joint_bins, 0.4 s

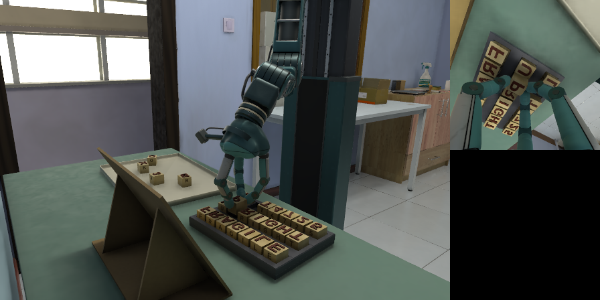R joints -29 12 83 -24 -61 -142, 476 175 56, 2 1 -100, -100 6 -2, 21, tips 0 -37 153, 9 5 152, -9 5 152. Torso joints 770. Base. Camera 960 600 332, -69 -68 -27, -70 71 1

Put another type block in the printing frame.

128 129 118 126 137 133 11 128 128 128 128 128 128 128 128 128 128 128 128 128
